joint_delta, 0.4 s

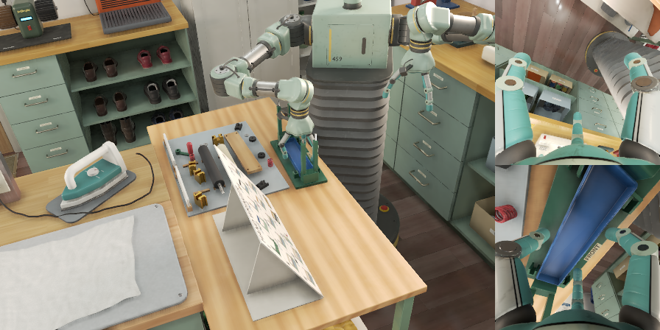R joints 79 36 -85 116 -137 113 105, 432 -138 936, 1 0 -100, -46 89 0, 93, tips 0 -55 146, 48 28 147, -47 28 147. L joints 109 47 -81 117 -115 130 -62, 400 211 1154, 0 0 -100, 0 -100 0, 142, tips 0 82 147, 71 -41 147, -71 -41 147. Torso joints 400. Base. Camera 1751 65 1875, -77 -23 -59, -23 97 -9

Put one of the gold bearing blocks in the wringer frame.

R558505542506548561535468t500518500i485491500m515491500 B500500500
